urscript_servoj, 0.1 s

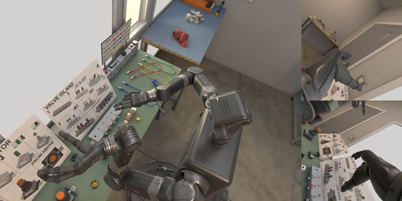R joints 57 56 -63 136 18 -37 30, 443 -59 241, 68 29 -67, 28 74 61, 96, tips 15 -12 123, 23 106 124, 6 106 125, -10 40 66, -21 39 60. L joints 54 2 -9 132 -59 -95 93, 446 341 511, 95 29 7, 29 -96 -1, 96, tips 15 12 123, 21 -106 124, 4 -106 125, -13 -107 122, -28 -104 102. Torso joints 289. Base. Camera 195 440 1065, 14 -59 -79, -88 -44 17
servoj([0.9995, 0.9707, -1.1010, 2.3716, 0.3172, -0.6399, 0.5251]) # right
rq_move(0) # right
set_thumb([0.015, -0.012, 0.123]) # right
set_index([0.023, 0.106, 0.124]) # right
set_middle([0.006, 0.106, 0.125]) # right
set_ring([-0.010, 0.040, 0.066]) # right
set_little([-0.021, 0.039, 0.060]) # right
servoj([0.9462, 0.0332, -0.1634, 2.3056, -1.0226, -1.6627, 1.6312]) # left
rq_move(0) # left
set_thumb([0.015, 0.012, 0.123]) # left
set_index([0.021, -0.106, 0.124]) # left
set_middle([0.004, -0.106, 0.125]) # left
set_ring([-0.013, -0.107, 0.122]) # left
set_little([-0.028, -0.104, 0.102]) # left
set_torso([0.289])
set_base([0.000, 0.000, 0.0000])

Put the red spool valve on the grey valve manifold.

servoj([1.0676, 0.9981, -1.2048, 2.3787, 0.5185, -0.7513, 0.7391]) # right
servoj([0.9481, 0.0332, -0.1633, 2.3056, -1.0224, -1.6635, 1.6298]) # left
set_base([0.000, 0.000, 0.0001])
